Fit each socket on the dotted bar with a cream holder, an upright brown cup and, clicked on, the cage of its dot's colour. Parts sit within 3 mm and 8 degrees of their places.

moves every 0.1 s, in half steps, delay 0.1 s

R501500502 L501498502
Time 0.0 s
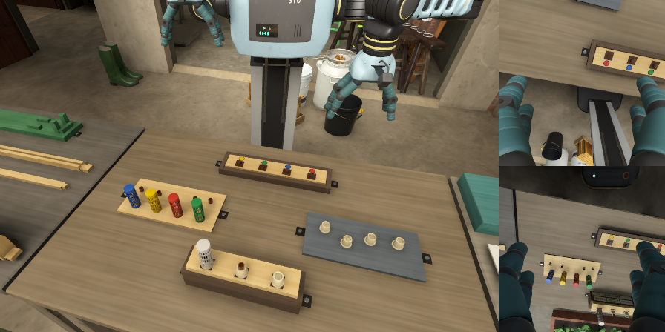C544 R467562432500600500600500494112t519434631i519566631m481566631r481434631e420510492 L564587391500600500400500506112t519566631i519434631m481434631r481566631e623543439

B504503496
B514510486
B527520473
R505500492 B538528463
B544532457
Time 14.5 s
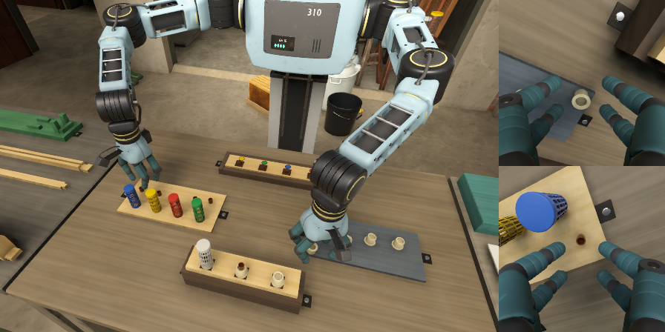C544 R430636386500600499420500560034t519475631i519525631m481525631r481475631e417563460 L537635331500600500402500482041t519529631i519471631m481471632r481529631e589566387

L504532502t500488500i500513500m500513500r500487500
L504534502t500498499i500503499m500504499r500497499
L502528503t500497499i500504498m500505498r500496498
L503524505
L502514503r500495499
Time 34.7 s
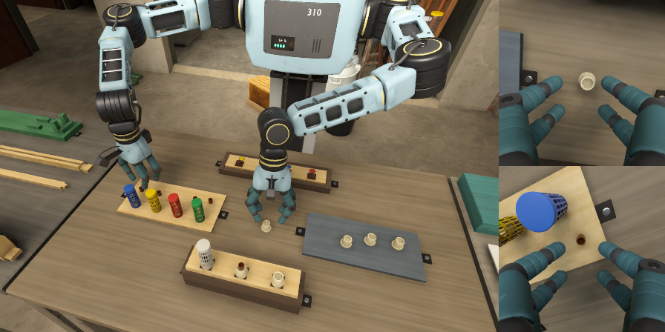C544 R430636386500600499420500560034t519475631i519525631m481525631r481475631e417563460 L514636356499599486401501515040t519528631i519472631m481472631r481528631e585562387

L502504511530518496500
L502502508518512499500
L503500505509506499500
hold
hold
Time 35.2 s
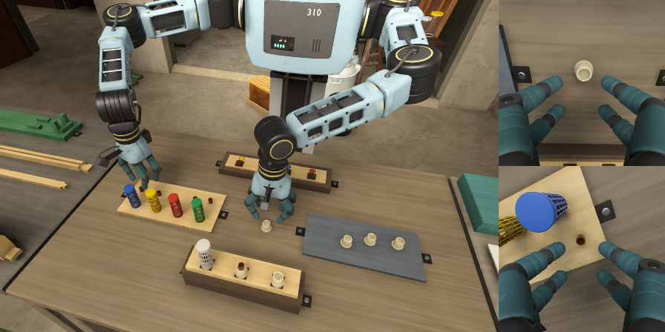C544 R430636386500600499420500560034t519475631i519525631m481525631r481475631e417563460 L514637358500600500403500524040t519528631i519472631m481472631r481528631e583564388

hold
L500510500t500494500i500506500m500506500r500494500
L496522498t500488500i500512500m500512500r500488500
L496530498t500488500i500512500
L498532497m500508500r500492500
L500526500t500497499i500504499m500504499r500496499
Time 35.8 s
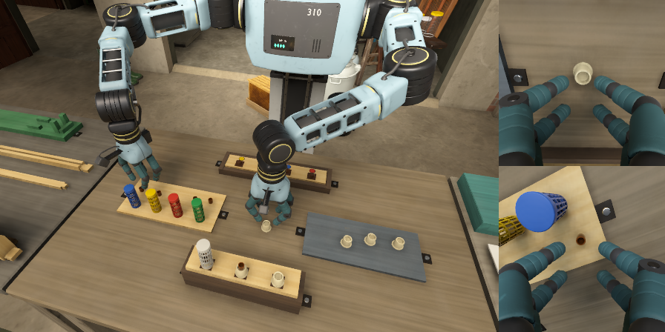C544 R430636386500600499420500560034t519475631i519525631m481525631r481475631e417563460 L513640358500600500403500524019t519517631i519482631m481482631r481518631e581566388

L500520500t500496500i500504500m500504500r500496500
L501512502t500497499i500504499m500503499r500498499
hold
hold
hold
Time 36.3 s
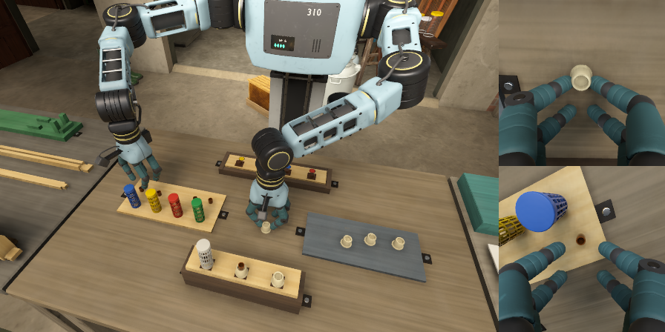C544 R430636386500600499420500560034t519475631i519525631m481525631r481475631e417563460 L513644357500600500403500524015t519515631i519484631m481486630r481514630e580568389

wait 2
L503496501
L503490501
L503478501
L503468501
L502470503
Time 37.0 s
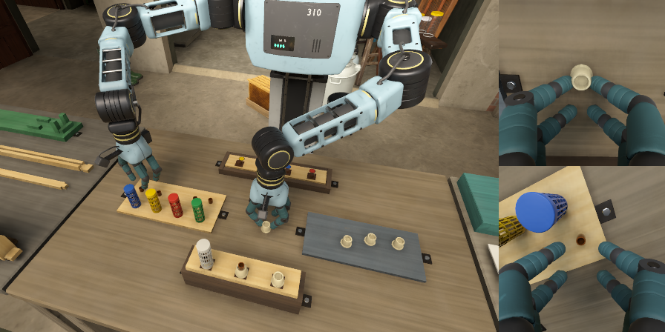C544 R430636386500600500420500560034t519475631i519525631m481525631r481475631e417563460 L513641357500600500403500524015t519515631i519484631m481487630r481514630e581566388

L502480503
hold
hold
hold
L500486507
L496472521
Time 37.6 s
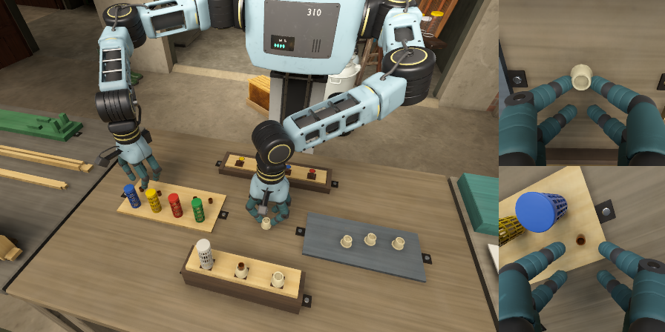C544 R430636386500600500420500560034t519475631i519525631m481525631r481475631e417563460 L513639357500600500403500524015t519515631i519484631m481487630r481514630e581565388

L484458556
L471452593
L459458631
L450466655
L445476671e457480509
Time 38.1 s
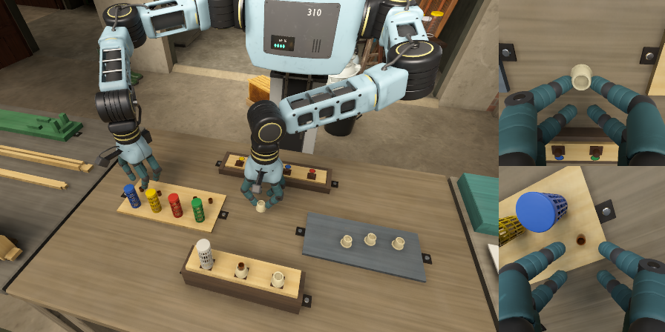C544 R430636386500600500420500560034t519475631i519525631m481525631r481475631e417563460 L508632371500600499403500524015t519515631i519484631m481487630r481514630e581560388

L443484675502500499500e444484515
L448494665
L456500646
L467508610
L479512575
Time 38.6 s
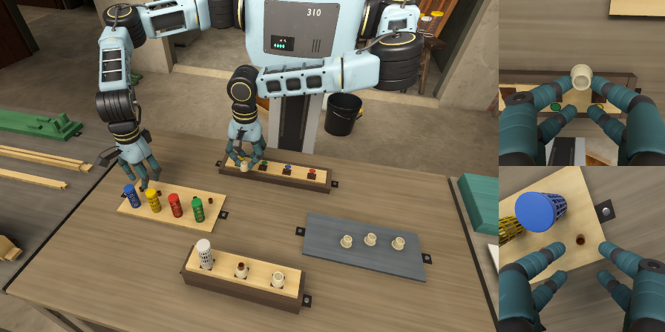C544 R430636386500600500420500560034t519475631i519525631m481525631r481475631e417563460 L498630402500600499403500524015t519515631i519484631m481487630r481514630e571558391

L489510544
L496506521
hold
hold
hold
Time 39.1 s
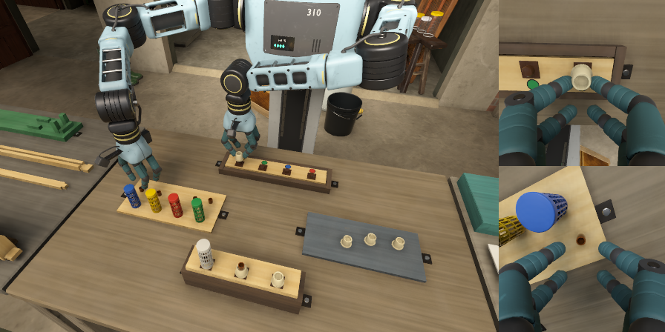C544 R430636386500600500420500560034t519475631i519525631m481525631r481475631e417563460 L495631409500600500403500524015t519515631i519484631m481487630r481514630e568559392

R503510501t500505500i500494500m500494500r500506500 L503506505
R503520501 L502514508
R503528501t500506500i500494500m500494500r500506500 L502518508
R502528499t500506500i500494500m500494500r500506500 L501518506
R503522501t500505500i500494500m500494500r500506500 L502516503
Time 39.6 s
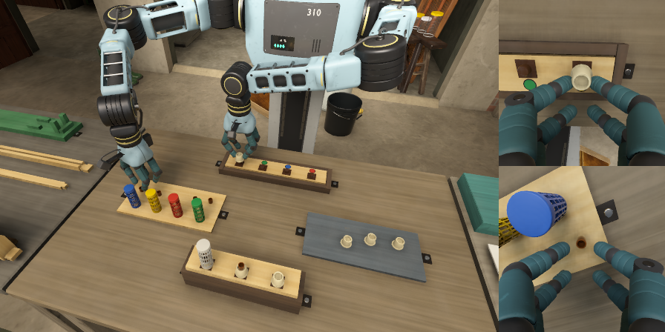C544 R430639386500600500420500560021t519482631i519519631m481519631r481481631e418564459 L495634410500600500403500524015t519515631i519484631m481487630r481514630e568561392

R503516501t500506500i500494500m500494500r500506500 L501516502
R503510501t500506500i500494500m500494500r500506500 L503514501
Rt500501499i500498499m500498499r500502499 L503514501
Rt500503499i500495499m500495499r500505499
R503498501 L504506502
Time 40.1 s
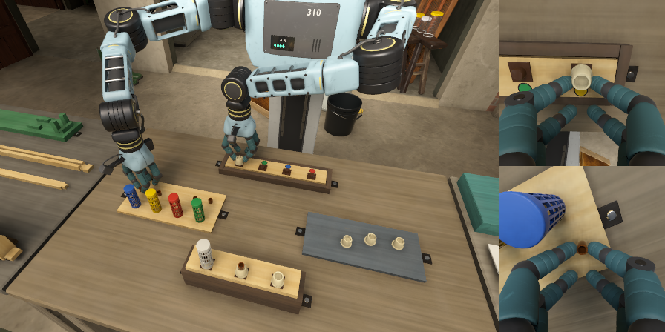C544 R430642385500600500420500560010t519487631i519513631m481512631r481488631e418565458 L495637410500600500403500524015t519515631i519484631m481487630r481514630e567562393

R503494501
R504486502m500498499r500502499
R504476502e499486498 L501500502
R501466502
R501472502
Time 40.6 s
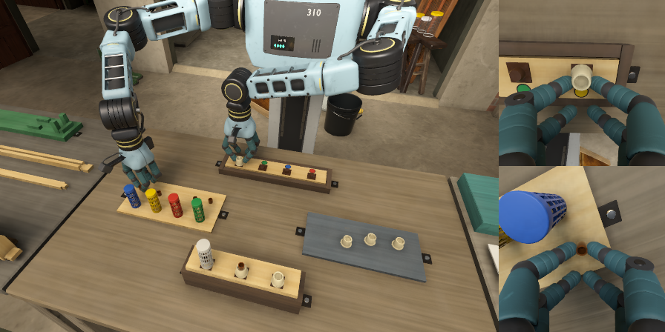C544 R430639385500600499420501560009t519488631i519512631m481509630r481491630e418564459 L495637410500600500403500524015t519515631i519484631m481487630r481514630e567562393

R501480502 L503500501
hold
hold
hold
hold
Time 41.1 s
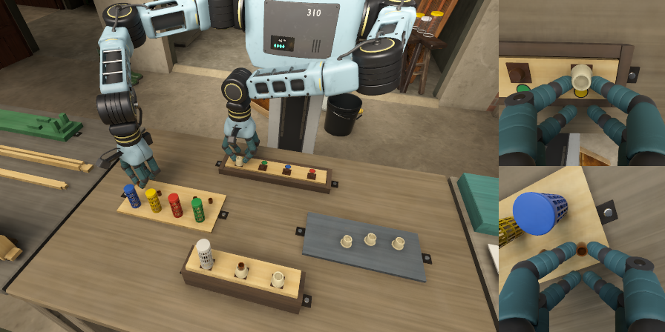C544 R430637385500600499420500560009t519488631i519512631m481509630r481491630e418563459 L495637410500600500403500524015t519515631i519484631m481487630r481514630e567562393

hold
hold
R503498501
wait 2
Lt500499500i500502499
R504496502 L501498502t500499500i500499500
R506488503 L501496502t500502500i500498500m500498500r500502500
R515476505 L503494501t500505500i500496500m500495500r500505500
R540462513 L503486501t500512500i500489500m500489501r500511501
R571454526 L508476498500498500500t500511500m500488501r500511501
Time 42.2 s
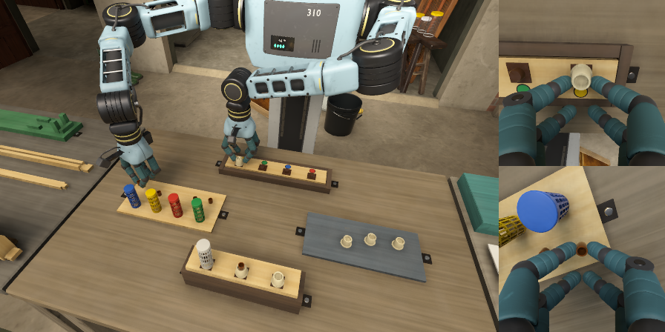C544 R431636386500600499420500560009t519488631i519512631m481509630r481491630e418562459 L495637410500600500403500524019t519517631i519482631m481485630r481516630e567562393

R606456538 L522466482500492500500m500490501r500509501
R632462548 L543460459500484500500
R650472554 L572464425498470501500r500503500
R658478556 L596472399500460500500m500498500r500502500
R661486556 L616482381500452500500
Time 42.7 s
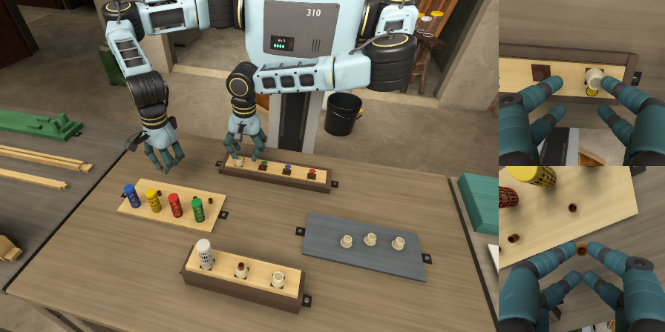C544 R452628393500600499420500560009t519488631i519512631m481509630r481491630e417561460 L502631403500600500401500514039t519528631i519472631m481473631r481527631e578558389

R662490558e527496443 L622490373500450500500
R662496558 L627496369500448500500
R656498557 L626498368499448498500
R642500551 L628498367499448498500
R621504545 L627500365499448498500
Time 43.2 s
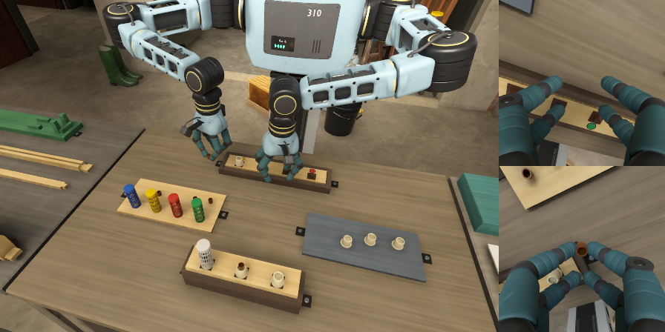C544 R482626403499600499420500560009t519488631i519512631m481509630r481491630e423560448 L525629378499600500402500481040t519528631i519472631m481472631r481528631e601557386

R590510535 L627504365499448498500e576498511
R561512525 L625508369499448498500
R534510515 L613514380499454498500
L596522399499460498500
L569528427497472499500
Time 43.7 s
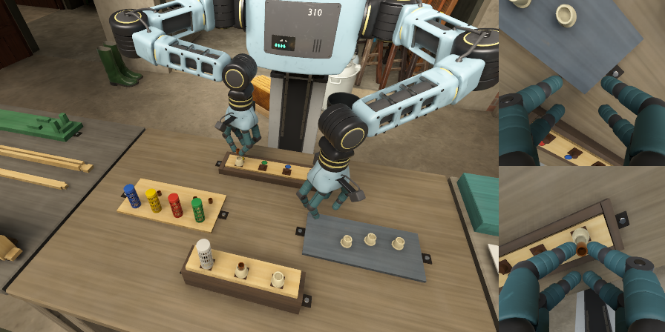C544 R497628408500600499420500560009t519488631i519512631m481509630r481491630e429562440 L548631353500600501414500450040t519528631i519472631m481472631r481528631e614558388

L545530455497482499500
R499500503 L524522477
hold
hold
hold
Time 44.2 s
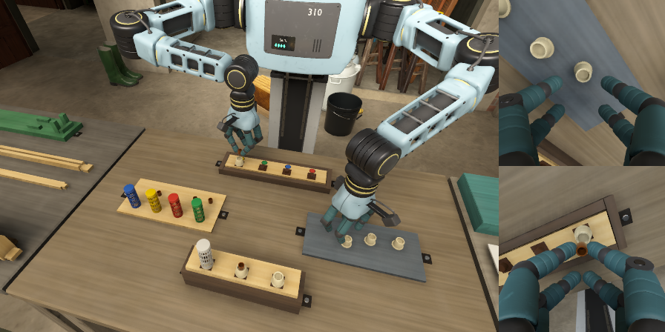C544 R497628408500600499420500560009t519488631i519512631m481509630r481491630e429562440 L555635345500600500419500441040t519528631i519472631m481472631r481528631e615560389

L499500503500500500500
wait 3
R499500503 L499498503
R498500501 L498498504
hold
hold
R499500503
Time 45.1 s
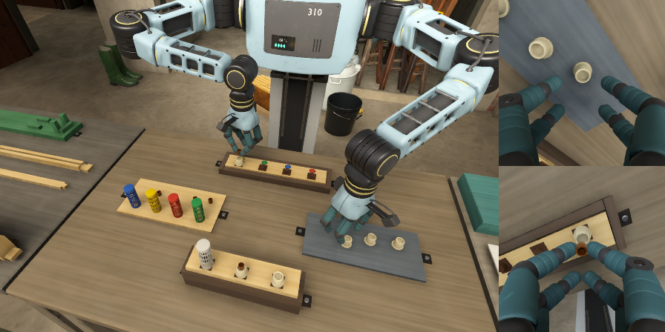C544 R497628408500600499420500560009t519488631i519512631m481509630r481491630e429562440 L555635345500600500419500441040t519528631i519472631m481472631r481528631e615560389

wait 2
R499508503 L500510500t500488500i500512500m500512500r500488500
R498516501 L500522500
R498520501 L502530499t500488500i500512500m500512500r500488500
R501520502 L502532499t500498499i500504499m500504499r500497499
R501516502 L502526499t500498499i500504499m500504499r500497499
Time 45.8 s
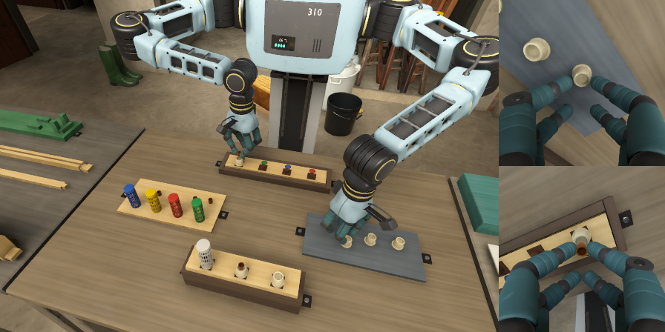C544 R497631408500600500420500560009t519488631i519512631m481509630r481491630e429563440 L555639344500600500419500441016t519515631i519484631m481484631r481516631e614562389

R501512502 L501520502t500499500
R499510503 L499512503t500497500m500503500r500497500
R499508503 L499506503
R499506503 Li500503499r500498500
hold
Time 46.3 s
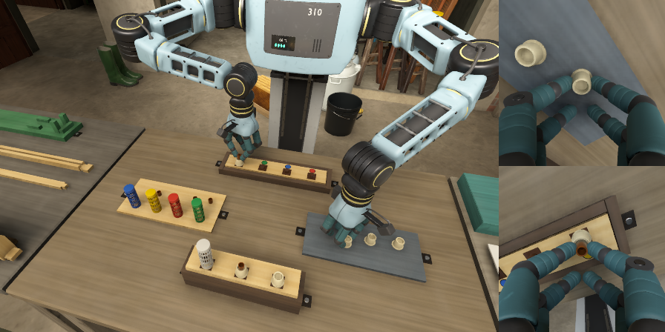C544 R497633408500600499420500560009t519488631i519512631m481509630r481491630e429564440 L555642344500600500419500441016t519515631i519483631m481487631r481514630e613563388

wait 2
L501496502
L501490502
L501478502
L501468502
Ri500496498 L501470502
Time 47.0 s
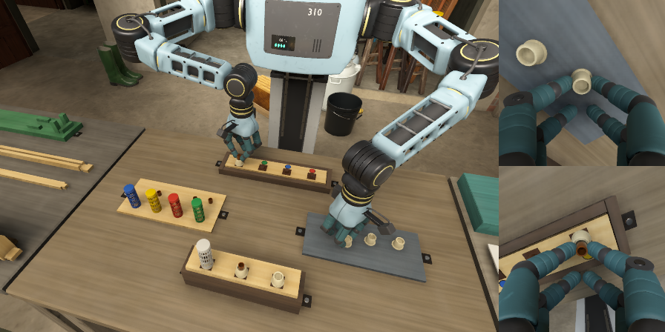C544 R497633408500600499420500560009t519488631i519512631m481509630r481491630e429564440 L555640344500600500419500441016t519516631i519483631m481487631r481513630e614562389

hold
hold
hold
hold
Rt500501500i500497499 L495488508
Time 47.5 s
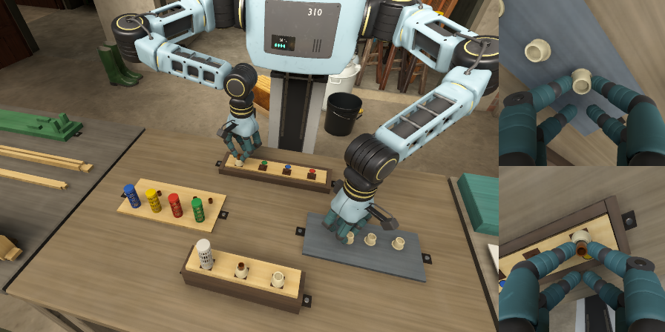C544 R497633408500600499420500560008t519488631i519512631m481509630r481491630e429564440 L555637344500600500419500441016t519516631i519483631m481487631r481513630e614561389

R501498502i500499500 L489476516500504500500
R501496502t500499500i500501500m500501500r500499500 L469466542500510500500
R501494502t500497500i500503500m500504500r500496500 L448462570500518500500
R498486501t500495500i500505500m500506500r500494500 L427466601500524500500
R495478499t500488500i500512500m500514501r500486501 L411472622500530500500e471478494
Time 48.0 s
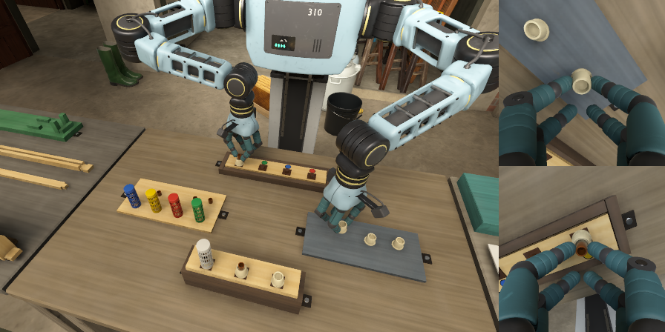C544 R497633408500600500420500560014t519485631i519515631m481511630r481489630e429564440 L548632353500600500415500447016t519516631i519483631m481487631r481513630e614558388

R472470488t500490500m500513501r500487501 L402482634500532500500
R445468474 L399490640500534500500
R406472455i500503500 L397494641502534499500
R374482439 L396498642503536501500
R351492428e463484559 L396498642503536501500
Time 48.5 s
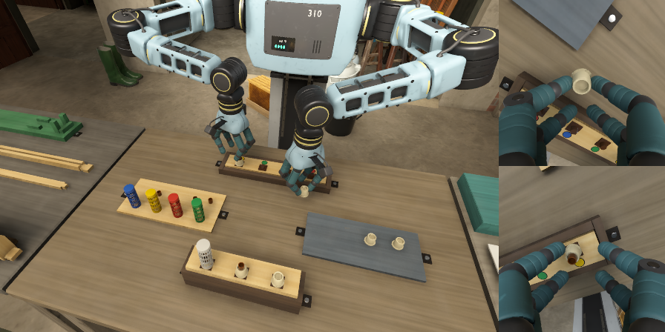C544 R488628404500600500420500560034t519475631i519525631m481524631r481476631e425562444 L532630376500600499407500464016t519516631i519483631m481487631r481513630e606556387

R341500422m500501500r500499500 L398500639501534502500
R336508422 L410502627501530502500
R339516423 L425504609501526502500
R355528430 L445508581501520502500
R377536440 L464512554501514502500
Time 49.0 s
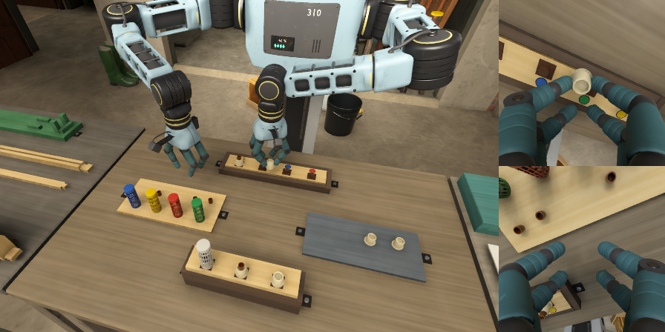C544 R455630388501600500420501560034t519475631i519525631m481525631r481475631e420561454 L512630401500600499401500486016t519516631i519484631m481487631r481513630e585557387

R413540458 L481510530
R448538475
R475528489
hold
hold
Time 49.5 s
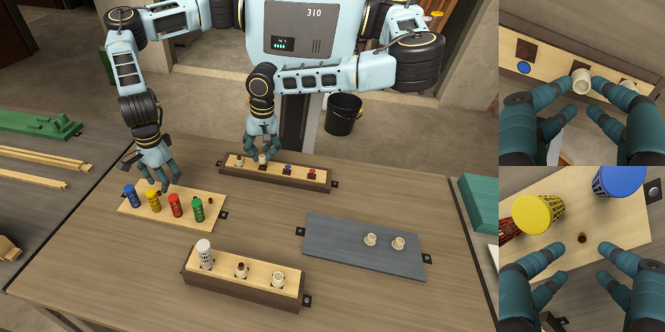C544 R443636382501600500420501560034t519475631i519525631m481525631r481475631e420563453 L510631405500600500401500489016t519516631i519483631m481487631r481513630e582558388

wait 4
L503500501
R505498501 L504500500
hold
hold
hold
